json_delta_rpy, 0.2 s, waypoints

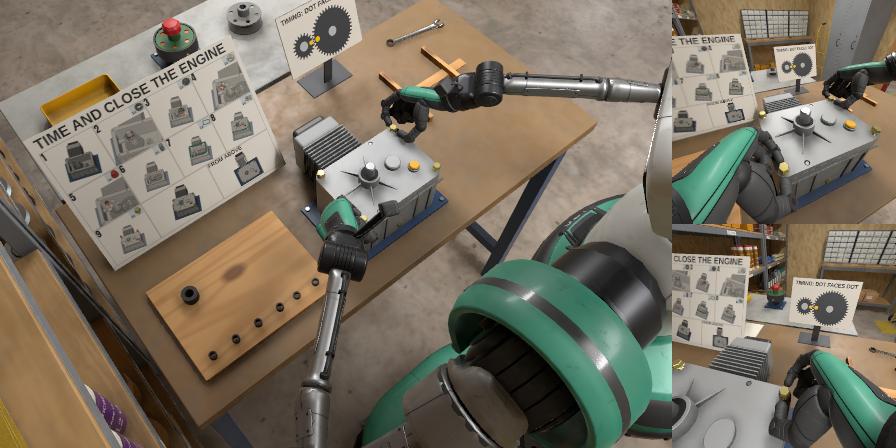R 515 -95 1000, 2 57 -82, 100 -6 -1, 12, tips 18 28 106, 18 66 108, 7 44 74, -10 40 66, -21 39 59. L 389 87 1000, -5 -57 -82, -100 8 0, 10, tips 17 -29 105, 18 -64 107, 7 -44 66, -10 -42 58, -22 -41 53. Base. Camera 5 471 1926, 39 -32 -87, -63 -78 0

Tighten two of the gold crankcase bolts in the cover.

{"right": {"position": {"x": 0.5, "y": -2.8, "z": 1.7}, "rotation": {"roll": 0.0, "pitch": 0.0, "yaw": 16.5}, "thumb": {"thumb_x": 0.0, "thumb_y": -0.3, "thumb_z": 1.0}, "index": {"index_x": 0.2, "index_y": 0.4, "index_z": 0.1}, "middle": {"middle_x": 0.0, "middle_y": 0.0, "middle_z": -0.2}, "ring": {"ring_x": 0.0, "ring_y": 0.0, "ring_z": -0.5}, "little": {"little_x": 0.2, "little_y": 0.0, "little_z": 0.0}}, "left": {"position": {"x": 0.8, "y": 0.7, "z": -0.3}, "rotation": {"roll": 0.0, "pitch": 0.0, "yaw": 17.5}, "thumb": {"thumb_x": 0.1, "thumb_y": 0.1, "thumb_z": 0.1}, "index": {"index_x": -0.4, "index_y": -0.6, "index_z": 0.6}, "middle": {"middle_x": 0.0, "middle_y": 0.0, "middle_z": 0.1}, "ring": {"ring_x": 0.0, "ring_y": -0.6, "ring_z": -0.1}, "little": {"little_x": -0.5, "little_y": -0.1, "little_z": 0.2}}, "base": {"forward": -0.1, "left": 0.0, "turn_left": 0.0}}
